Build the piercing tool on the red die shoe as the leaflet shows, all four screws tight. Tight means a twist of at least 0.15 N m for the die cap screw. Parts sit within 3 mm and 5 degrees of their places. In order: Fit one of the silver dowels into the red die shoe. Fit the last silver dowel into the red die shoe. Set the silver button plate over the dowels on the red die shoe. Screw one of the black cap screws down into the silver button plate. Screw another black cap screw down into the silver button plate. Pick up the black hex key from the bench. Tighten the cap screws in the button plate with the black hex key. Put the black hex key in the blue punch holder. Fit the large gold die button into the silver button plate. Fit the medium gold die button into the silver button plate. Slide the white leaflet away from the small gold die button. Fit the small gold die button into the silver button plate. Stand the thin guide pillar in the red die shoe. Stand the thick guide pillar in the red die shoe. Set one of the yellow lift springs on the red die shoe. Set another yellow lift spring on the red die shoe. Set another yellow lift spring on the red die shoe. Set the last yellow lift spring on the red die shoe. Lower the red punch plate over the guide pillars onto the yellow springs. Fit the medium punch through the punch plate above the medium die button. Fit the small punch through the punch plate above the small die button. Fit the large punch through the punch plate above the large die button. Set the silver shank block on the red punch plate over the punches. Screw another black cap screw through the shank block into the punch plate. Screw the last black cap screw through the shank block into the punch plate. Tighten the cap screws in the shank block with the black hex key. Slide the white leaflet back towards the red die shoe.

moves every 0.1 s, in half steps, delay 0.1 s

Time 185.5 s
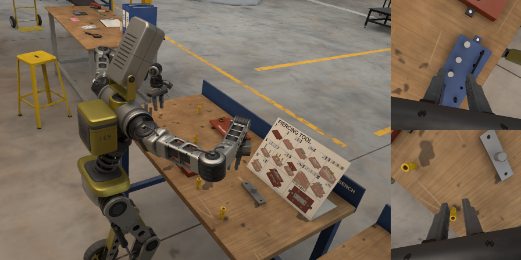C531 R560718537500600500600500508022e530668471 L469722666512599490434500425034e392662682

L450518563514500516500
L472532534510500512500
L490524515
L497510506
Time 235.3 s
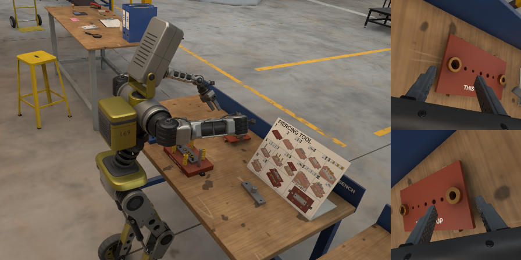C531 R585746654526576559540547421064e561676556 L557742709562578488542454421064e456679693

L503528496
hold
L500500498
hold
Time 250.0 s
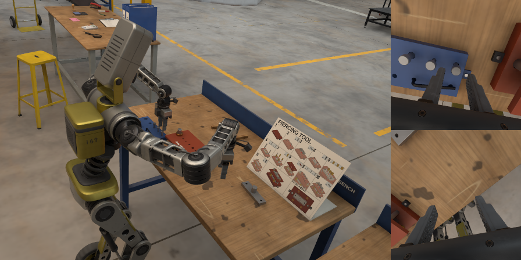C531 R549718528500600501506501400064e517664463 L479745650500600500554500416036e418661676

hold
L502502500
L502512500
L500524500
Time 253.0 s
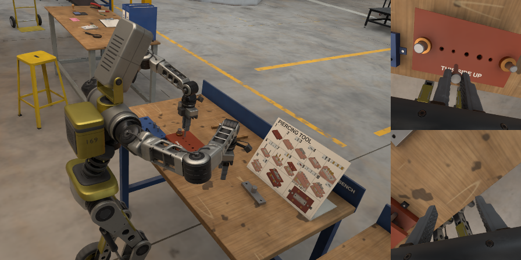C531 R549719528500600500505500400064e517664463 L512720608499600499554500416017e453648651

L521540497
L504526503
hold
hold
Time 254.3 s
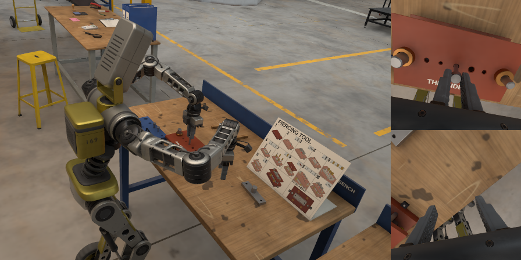C531 R549719528500600500505500400064e517664463 L516729607498600499554500416017e459655647

L502510500
L500510500
L500510502
L500510502
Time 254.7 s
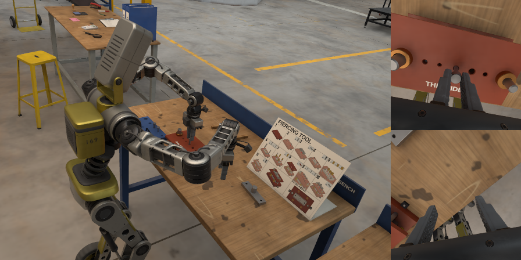C531 R549719528500600500505500400064e517664463 L516731607498600499554500416017e460656647

L500512502
L502512500
L502510500
L502510502
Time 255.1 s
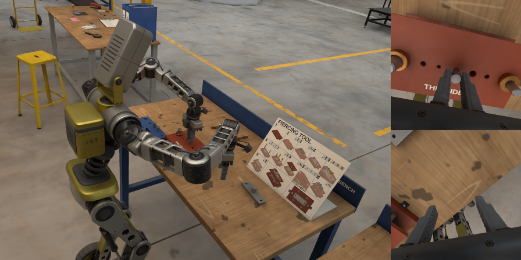C531 R549719528500600500505500400064e517664463 L516734607498600499554500416017e460658647

L500510502
L500510502
L502510502
L502512502
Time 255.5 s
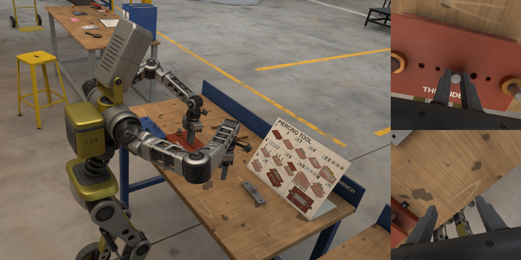C531 R549719528500600500505500400064e517664463 L516736607498600499554500416017e461659647

L502512502
L502510502
L502508502
hold
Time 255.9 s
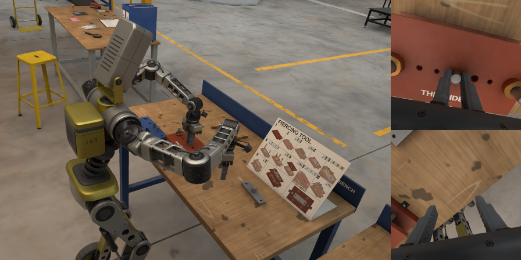C531 R549719528500600500505500400064e517664463 L516738607498600499554500416017e461660647

L502502502500500500513
hold
hold
hold
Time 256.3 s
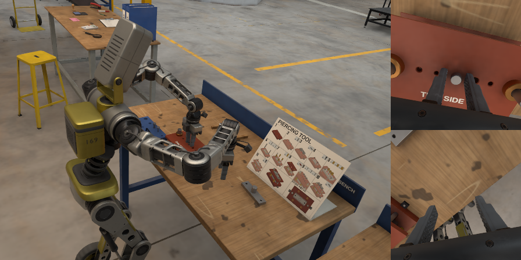C531 R549719528500600500505500400064e517664463 L516739608498600499554500416030e461660647

hold
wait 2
L498478500500502500500
L495454505500508500507
L477438529500524498500
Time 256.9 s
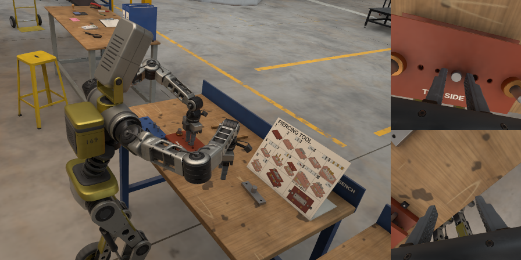C531 R549719528500600500505500400064e517664463 L516736608498600499553500415030e461659647

L453436555500540500500e442460550
L433454580500544500500e423470565
L421478593500542500500e407488574
L418494598500542500500e402500572
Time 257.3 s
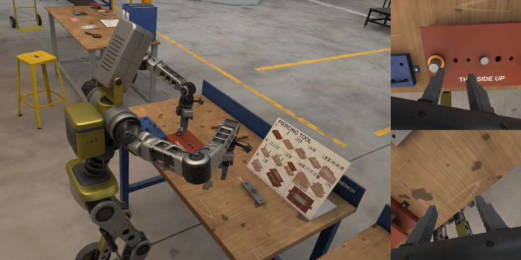C531 R549719528500600500505500400064e517664463 L505724622499600500527500404037e449652657

L418504598500542500500
L416512598500542500500
L418520594502542500500
L430530582502540500500
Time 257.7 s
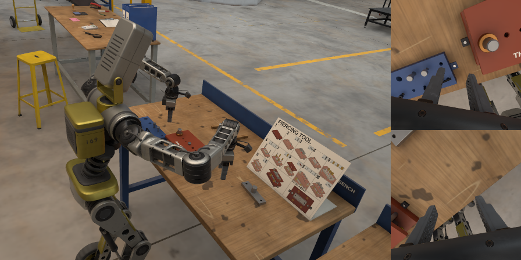C531 R549719528500600500505500400064e517664463 L486726643500600500494500400037e425654672

L442540570500540500500
L455552554500538500500
L465562539500534500500e468524507
L480558521500526500500
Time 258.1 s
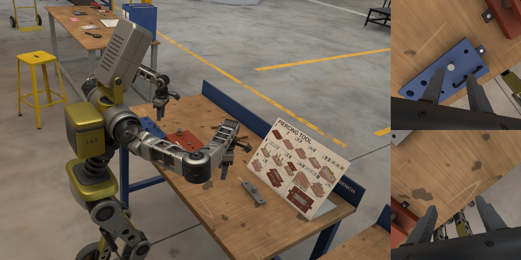C531 R549719528500600500505500400064e517664463 L474736657500600500465500406037e408662678

L493546509500518500500
L499526504
L500508500502502500500
hold
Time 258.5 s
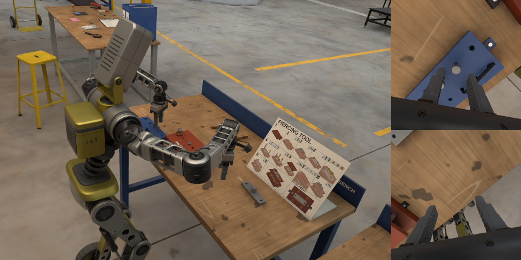C531 R549719528500600500505500400064e517664463 L472744660500600500455500411037e407665678

L500498500500500500500
hold
hold
L500514500
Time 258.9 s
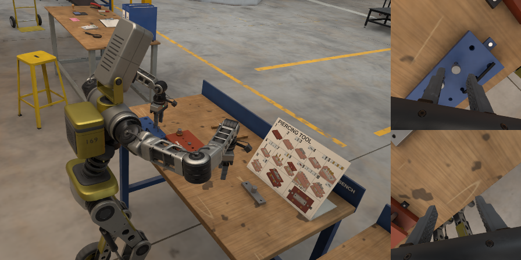C531 R549719528500600500505500400064e517664463 L472744660500600500455500411037e407665678

L502530500
L500534500
L500530500
L500518500
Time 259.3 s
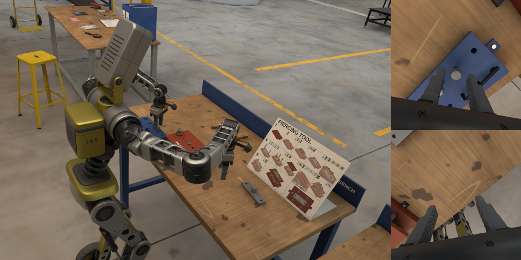C531 R549719528500600500505500400064e517664463 L472750660500600500455500411037e408667679

hold
hold
L500500498500500500464
hold
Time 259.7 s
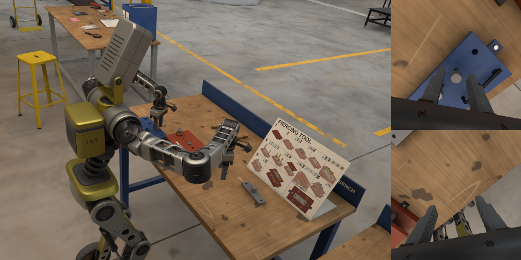C531 R549719528500600500505500400064e517664463 L472751660500600500455500411036e409668679

hold
hold
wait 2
L500478500
L500454498
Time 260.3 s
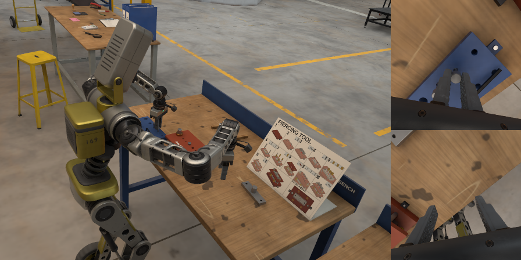C531 R549719528500600500505500400064e517664463 L472751660500600500455500411017e409668679

L504428490
L506414475
L515420442e522456489
L524438411
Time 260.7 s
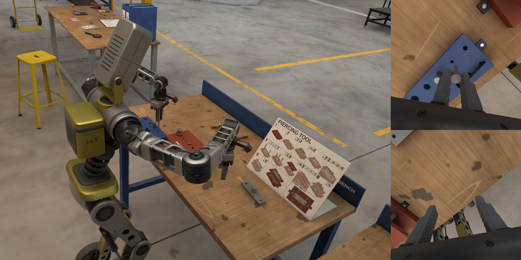C531 R549719528500600500505500400064e517664463 L474734655500600500455500411017e407663678

L535456396
L547468394
L564472403
L578472415e599474451
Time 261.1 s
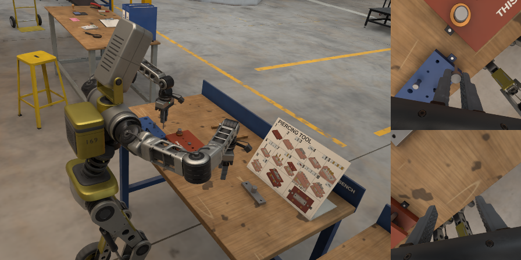C531 R549719528500600500505500400064e517664463 L482725633500600501455500411017e422655673

L592472429e596480444
L598476443e591490439
L592494454
L580516466
